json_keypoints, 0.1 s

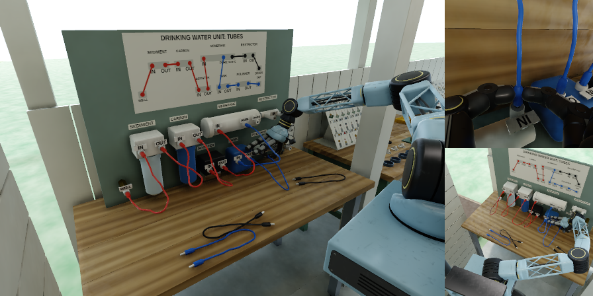R 762 -286 79, 20 41 -89, 12 89 44, 8, tips 0 -17 156, 30 128 154, 0 14 159, -30 124 158. Base. Camera 8 627 636, 71 -58 -39, -64 -77 -3
{"arm": {"points": [737.9, -334.8, 185.7, 759.9, -297.9, 72.8, 763.2, -273.4, 84.8], "thumb": [0.0, -17.3, 156.4], "index": [30.3, 128.1, 153.7], "middle": [0.0, 13.5, 158.8], "ring": [-30.3, 123.6, 158.0]}, "base": [0.0, 0.0, 0.000]}

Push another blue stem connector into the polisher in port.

{"arm": {"points": [752.4, -337.1, 184.0, 774.8, -296.9, 72.8, 777.3, -279.1, 81.5], "thumb": [0.0, -1.8, 147.7], "index": [30.3, 129.7, 152.0], "middle": [0.0, -11.3, 143.7], "ring": [-30.3, 123.8, 158.0]}}
